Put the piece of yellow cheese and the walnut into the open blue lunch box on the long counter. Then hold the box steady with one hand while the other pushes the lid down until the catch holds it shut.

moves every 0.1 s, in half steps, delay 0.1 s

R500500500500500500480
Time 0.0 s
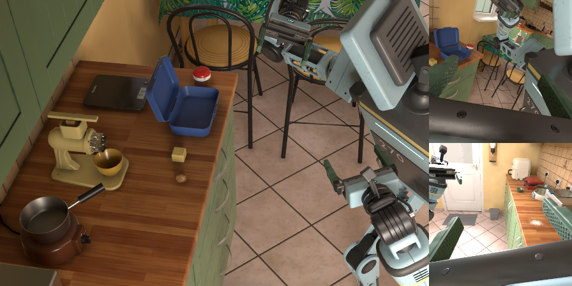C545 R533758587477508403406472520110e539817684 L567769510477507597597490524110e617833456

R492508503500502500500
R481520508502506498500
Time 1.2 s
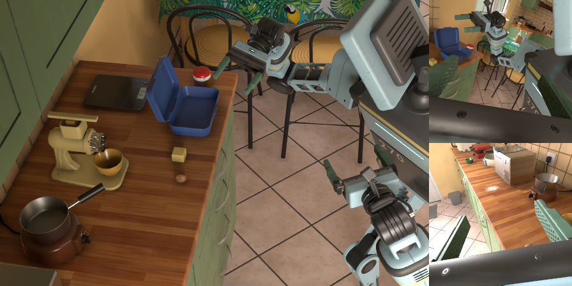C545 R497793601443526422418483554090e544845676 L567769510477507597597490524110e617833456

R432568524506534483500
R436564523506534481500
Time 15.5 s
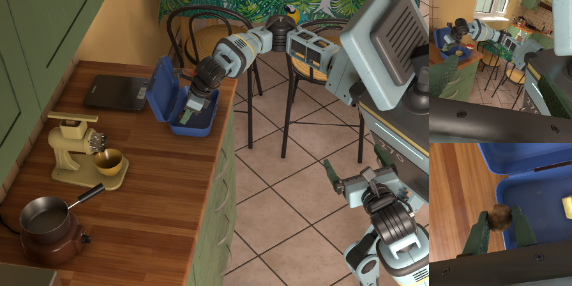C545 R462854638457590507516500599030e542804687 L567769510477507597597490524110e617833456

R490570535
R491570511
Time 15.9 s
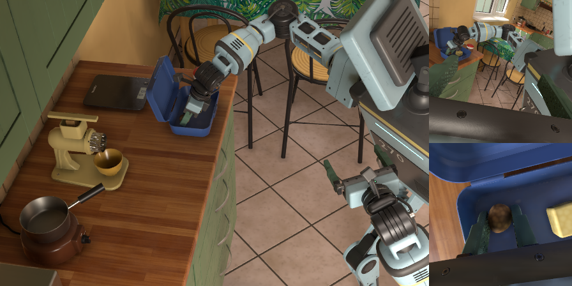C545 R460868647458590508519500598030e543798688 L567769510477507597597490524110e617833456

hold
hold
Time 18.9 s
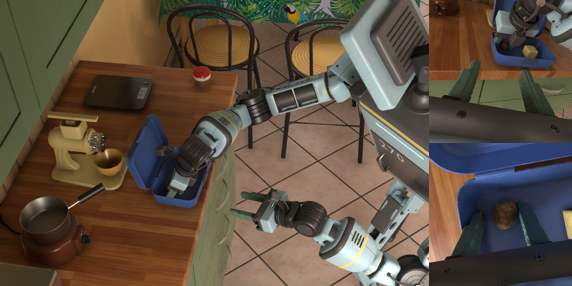C545 R451870568458590508519500598047e517836627 L499842539415524546547498588055e612863489

R492502449 L454568517496484498500
R496502464 L469548511498488500500
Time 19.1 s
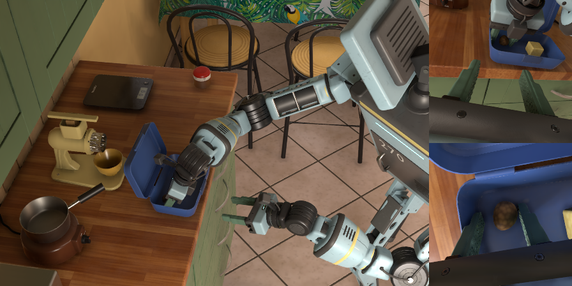C545 R450870561458590508519500598048e516835619 L493851541412525540541499591055e610865497

R498502482e497490488 L483526506
L492512501500498498500
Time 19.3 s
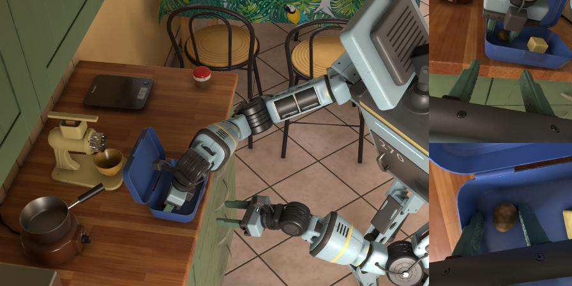C545 R450870556458590508519500598048e516834615 L489856543410525536537500593055e609865501

hold
hold
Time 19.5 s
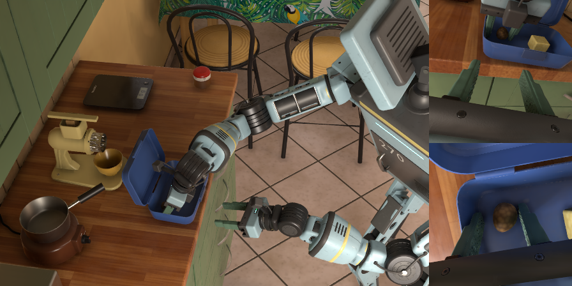C545 R450870556457590508519500598048e516833615 L488858543410526535536500593055e609865502

hold
hold
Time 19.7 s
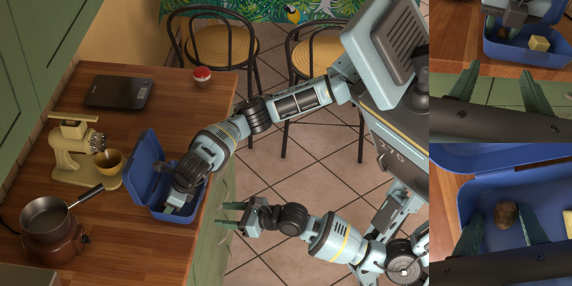C545 R450870556457590508519500598048e516833615 L488858543410526535536500593055e609865502

hold
hold
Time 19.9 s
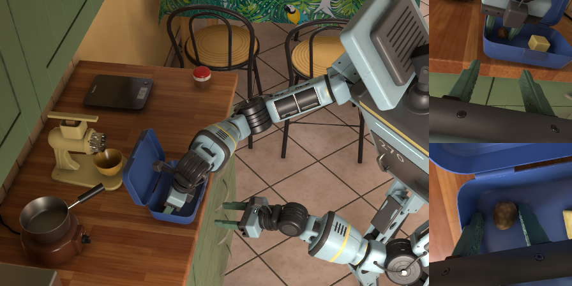C545 R450870555457590508519500598048e516833615 L488858543410526535536500593055e609865502

hold
R498486500500498500500
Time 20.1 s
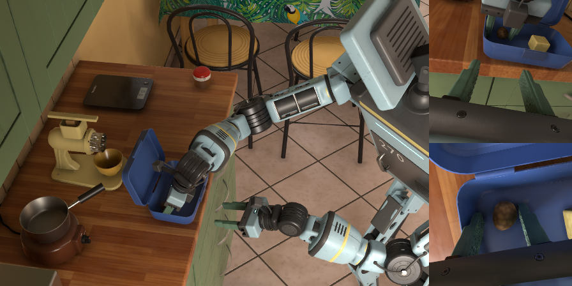C545 R450870555457590508519500598048e516833615 L488858543410526535536500593055e609865502

R498464502500494500460
R499430506498488500460
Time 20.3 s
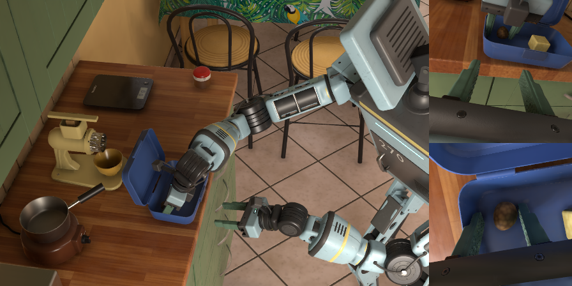C545 R450868555457590508517500598048e516832615 L488858543410526535536500593055e609865502

R500406514500482500460
R499396526500480500466
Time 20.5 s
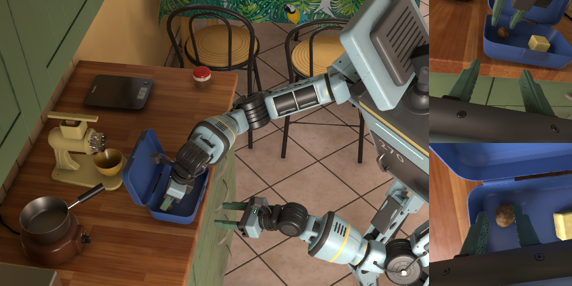C545 R450859556457590505512500599027e515830616 L488858543410526535536500593055e609865502

R498406534500480500500
R497444527 Le498494486
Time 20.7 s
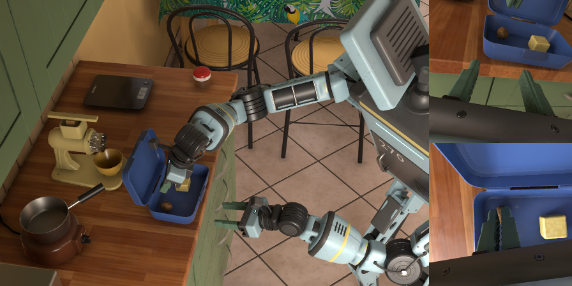C545 R450848560456590502504500600000e513825619 L488858543410526535536500593055e609865502

R499480510500496500500 Le495486468
Le492480461
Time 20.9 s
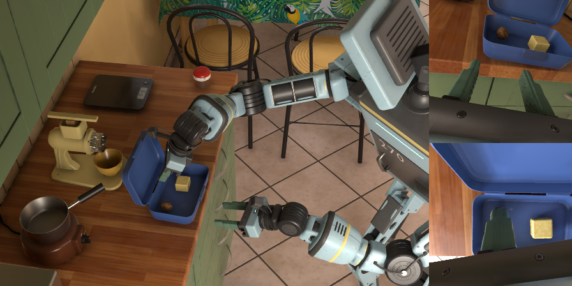C545 R449843562456590500501500600000e512822622 L488858543410526535536500593055e609865501

L500500498500500500487e492476461
R498474514500496500500 L494500501e489478473
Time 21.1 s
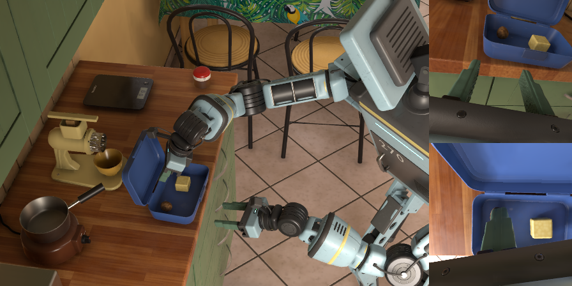C545 R449843562456590500501500600000e512822622 L488858543410526535536500593055e608863497

R496436537500488500500 L486506504e487482493
R490412553498480500500 L471516509e477480513
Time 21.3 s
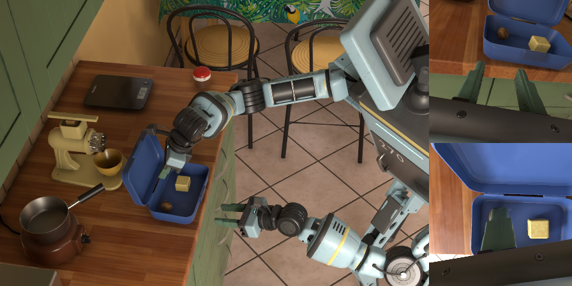C545 R449839564456590499498500600000e512821623 L487858543410526535536500593042e607860494

R481410561498478502500 L452524517500502498500
R461434565500478502500 L442530521
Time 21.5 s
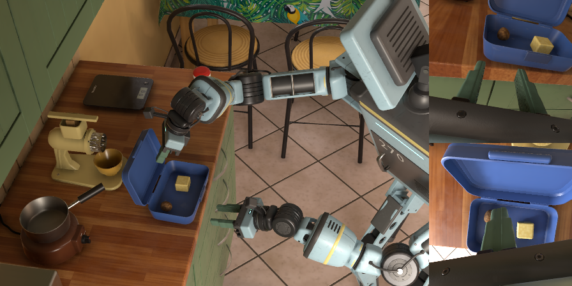C545 R448829570456590495490501600000e512817628 L483860545410526535536500593042e604858495

R437458569500478500500 L440526521498502498500e449444534
R423480571500478500500 L450520518e455444531
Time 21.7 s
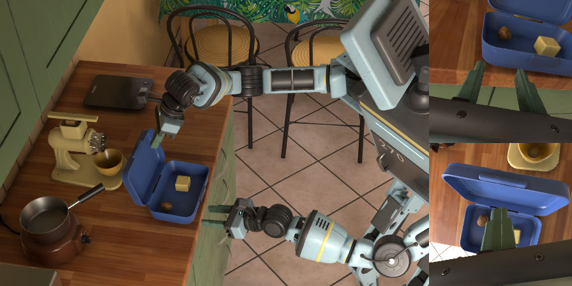C545 R443823577456590492482500598000e512812631 L477863547411527536537499593042e599854499

R415492570500480502500 L465508510
R418506563500480502500 L479502508
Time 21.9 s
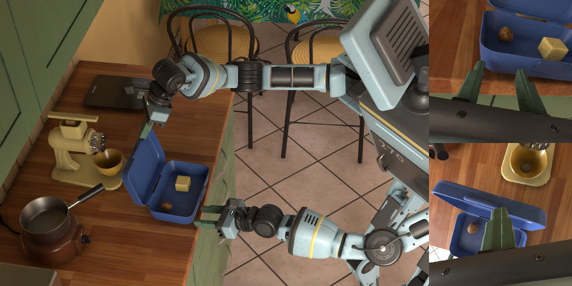C545 R434821585458590488474500597000e511809633 L472865548411528536537500593042e594847502

R426522555500482502500 L487500506
R446544540500488502500 L492500503
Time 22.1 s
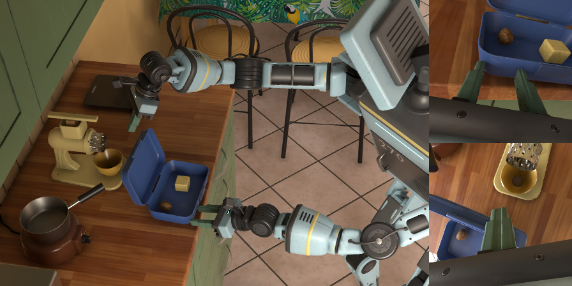C545 R425822592459590485467501594000e511805631 L470865549411528536537500593042e592844505

R474570519 L496500502
R494576505
